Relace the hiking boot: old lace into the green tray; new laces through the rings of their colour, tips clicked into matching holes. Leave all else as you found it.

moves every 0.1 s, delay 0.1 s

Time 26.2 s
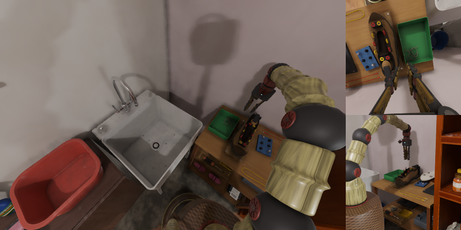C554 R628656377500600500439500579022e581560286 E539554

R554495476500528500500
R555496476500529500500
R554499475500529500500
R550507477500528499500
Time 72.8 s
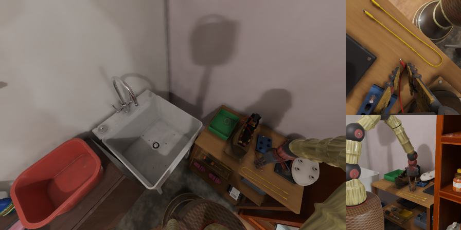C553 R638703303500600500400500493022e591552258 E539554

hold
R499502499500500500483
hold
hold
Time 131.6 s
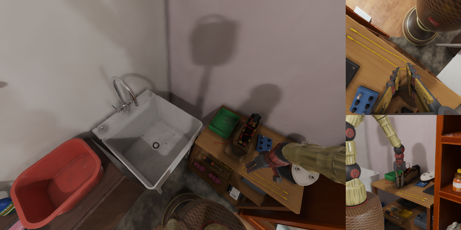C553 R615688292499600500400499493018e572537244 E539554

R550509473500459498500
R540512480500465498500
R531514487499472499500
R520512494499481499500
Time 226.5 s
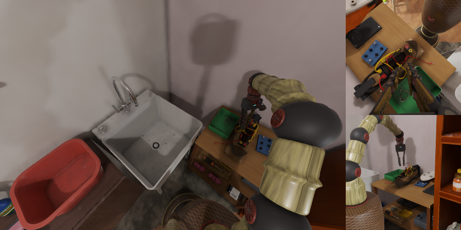C554 R613665354507594466402501483020e574558287 E539554

R507496492513544503500
R507499493510550503500
R507500493509553503500
R506499492509555502500
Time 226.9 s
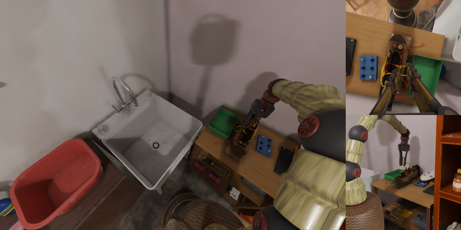C554 R616664352490599488409496541020e578551276 E539554

R505499490509556501500
R504499491509555499500
R504500491508555498500
R503501493508552496500
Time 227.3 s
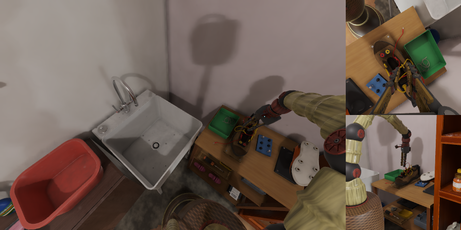C554 R618664349490599513474485595020e577544264 E539554

R502501494507549495500
R500503495507544495500
R500506496507539495500
R500508497507531495500
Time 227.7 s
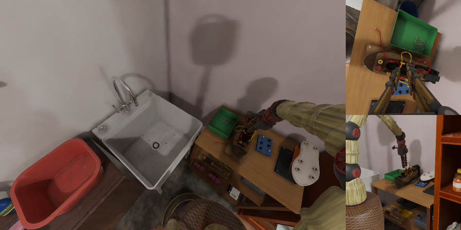C554 R619666347510597524538474589020e570539256 E539554

R499507498506521495500
R499505498504512497500
hold
R500499499501501500500
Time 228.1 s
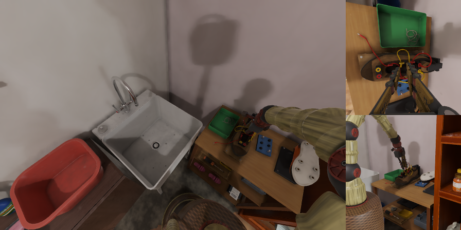C554 R619669347522594527559466573020e567539255 E539554

R500498499
hold
R500500499
R501504499
R502509500
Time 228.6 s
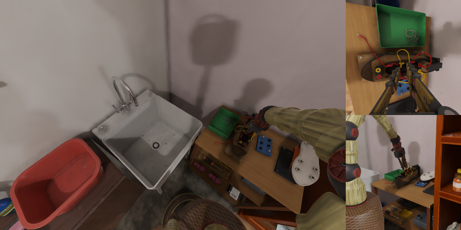C554 R619670347522594527559465573020e567539255 E539554

R503511501
R503511502
R502510501
R502508501
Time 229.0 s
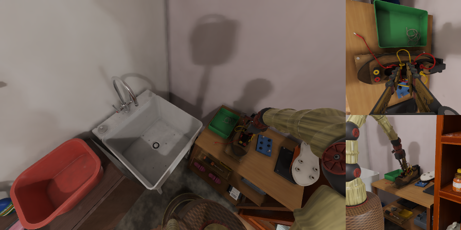C554 R620674348522594527559466573020e568541258 E539554

R502505501
R502502501
R502501501
R503501501
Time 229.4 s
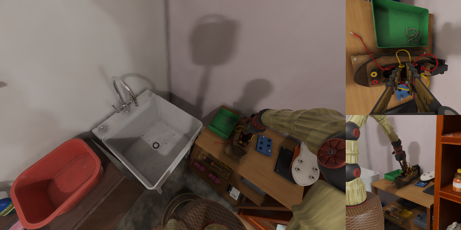C553 R620677349522594527559465573020e569542260 E539554

R502501501
R502501500
hold
hold
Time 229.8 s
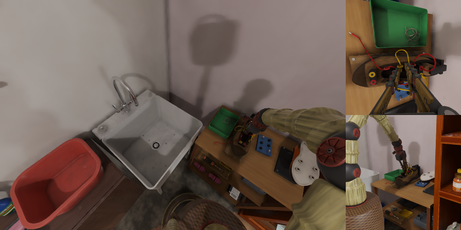C553 R621677350522594527559465573019e570543261 E539554

R500502498499501500480
hold
hold
R500502498500500500500
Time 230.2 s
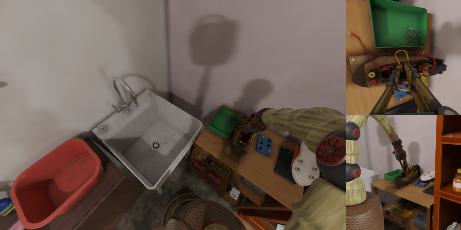C553 R621677350522594527559465573019e570543261 E539554

hold
hold
hold
hold
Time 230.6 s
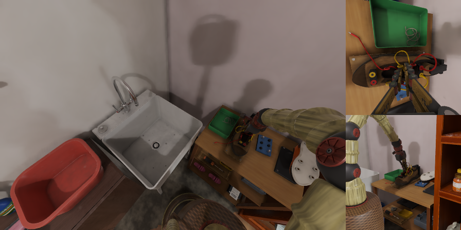C553 R621677350522594527559465573005e570543261 E539554

hold
hold
hold
R501499499
R502498498
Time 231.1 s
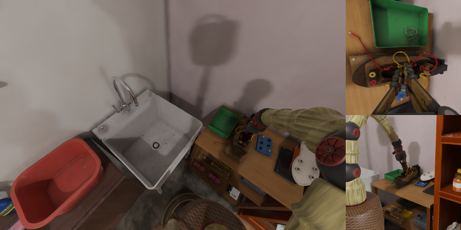C553 R621677350522594527559465573004e570543261 E539554

R503496496
R504493494
R502488492499500501500
R500485491497500502500
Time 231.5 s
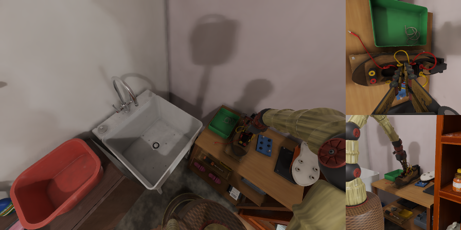C554 R622676348522594527559465573004e570542259 E539554

R498483491493500505500
R497482492489500509500
R497482493486500512500
R496484493485500512500
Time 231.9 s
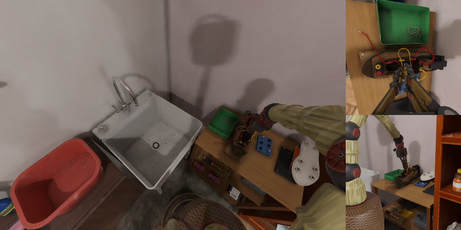C553 R622670345516597519561476575004e570540259 E539554

R497487494488500510500
R497491495492500507500
R499495497496500504500
R499497498
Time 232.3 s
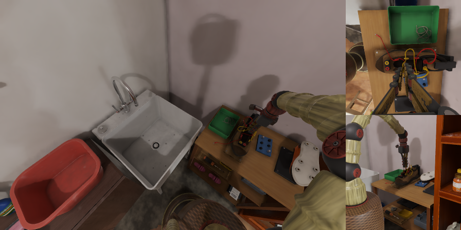C554 R620665343503600503563496578004e573542263 E539554

hold
hold
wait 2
R501500499
hold
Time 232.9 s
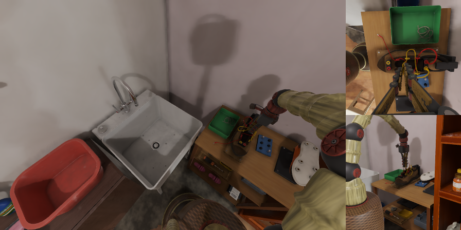C554 R620665343500600501563499578004e574543264 E539554

hold
hold
R505499494500503500500
R510499488500506500500
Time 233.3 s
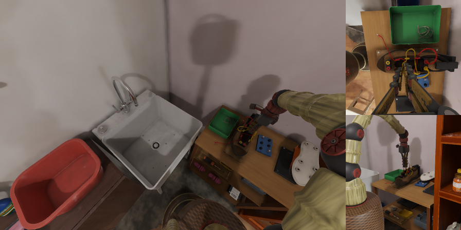C554 R620665343500600501563499578004e574543264 E539554

R518500479500511500500
R524501473500515500500
R527508472500516500500
R527517474500516499500
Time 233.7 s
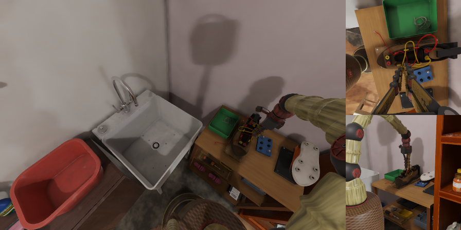C554 R627666336500600501573499568004e577542261 E539554

R524527477500515499500
R522532480500513499500
R518533480500512500500
R515532478500512500500
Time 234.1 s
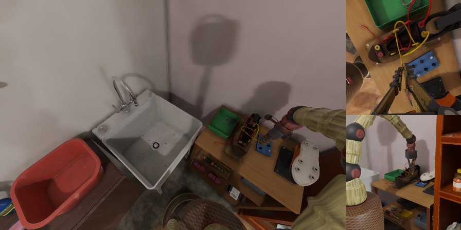C554 R637676327501600500586499551004e583545261 E539554

R507525472500512499500
R498518466500512499500
R491511461501511499500
R487510458500510500500
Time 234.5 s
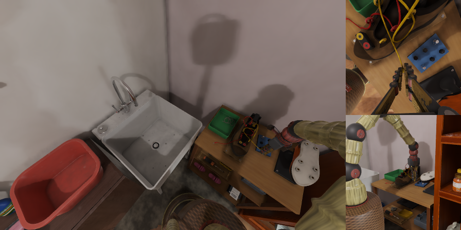C554 R640687318501600500593499537004e586547259 E539554

R488511461500509500500
R490514467499508501500
R495517477
R498519486499502500500
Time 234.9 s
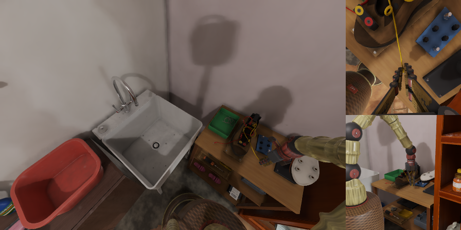C553 R635693301501600501598499522004e585545253 E539554

R499517495
R498514500
R499508502
R500503502
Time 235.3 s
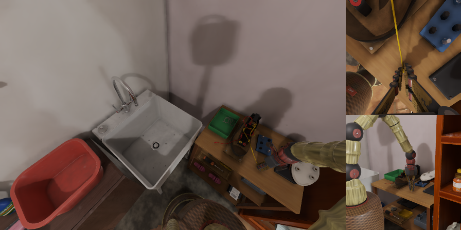C553 R634701298501600500598499520004e588548255 E539554

R500501501
hold
R500500500
hold
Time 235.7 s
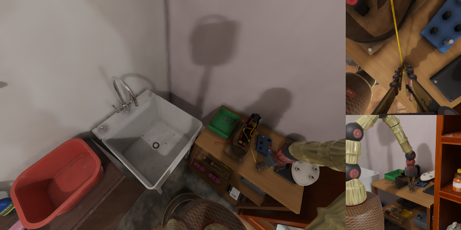C553 R635702299501600500598499520005e589549256 E539554

R500498499500500500500
hold
hold
hold
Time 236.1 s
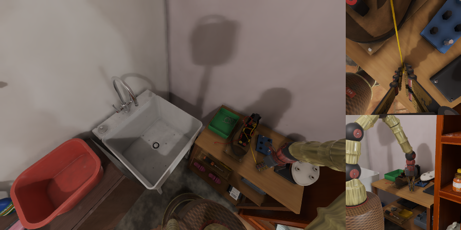C553 R634702299501600499598499520005e588549256 E539554

R499498499500500500516
hold
hold
hold
hold
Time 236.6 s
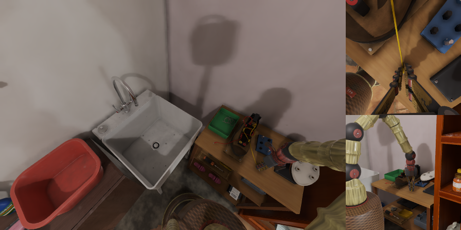C553 R634702299501600499598499520005e588549256 E539554

hold
R500499499
hold
hold
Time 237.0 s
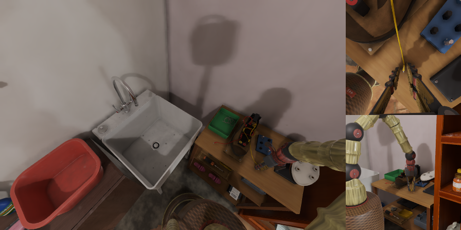C553 R634702299501600499598499520022e588549256 E539554

R500495499501500500500
R500491500
R500485500501496500500
R499481500500490500500
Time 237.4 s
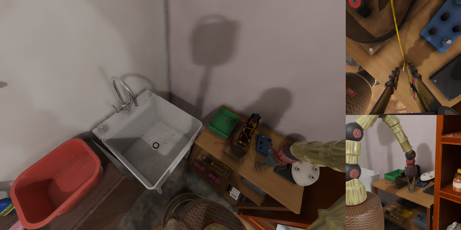C554 R634701299501600500598499520022e588548255 E539554

R499482500500478500500
R499488500499465500500
R500494502499454500500
R499497502500447500500
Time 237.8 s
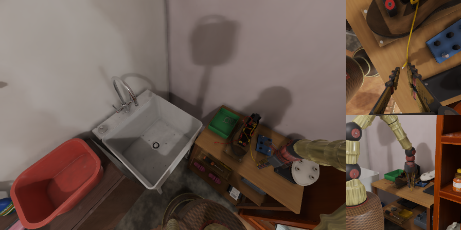C553 R634694299501600500588499548022e585545252 E539554

R499498502500445500500
R499498502500444500500
R499498502499444500500
R499498502499444499500
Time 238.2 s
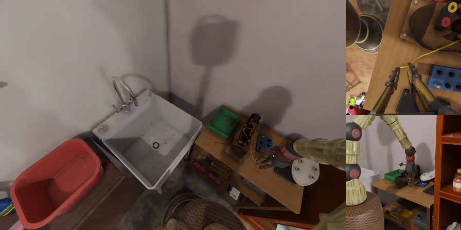C553 R634694301500600500519500598022e585545253 E539554

R500498502500445499500
R499498502500445500500
R499498502500444500500
R499498502499444500500
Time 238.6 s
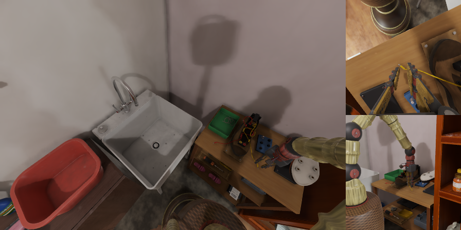C553 R634694302501600500443500582022e584545253 E539554

R499499504499446500500
R499501506500448500500
R498504510500453500500
R496506513500459499500
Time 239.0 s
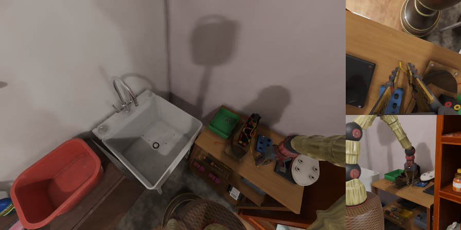C553 R633694304500600500402500520022e585546254 E539554

R496506513500469499500
R497504510500480500500
R499502505500490500500
hold
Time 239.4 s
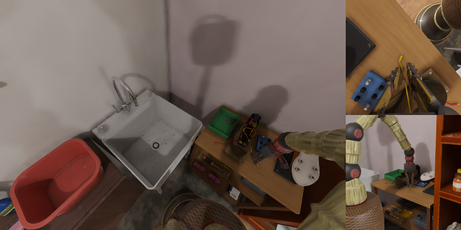C554 R632697309501600500402501481022e585548258 E539554

hold
hold
hold
hold
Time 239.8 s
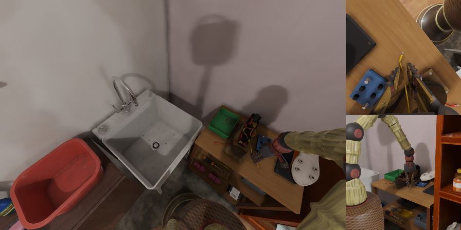C554 R632697310501600500402501480022e586548259 E539554

hold
hold
R502501497500499500500
R504504495500498500500
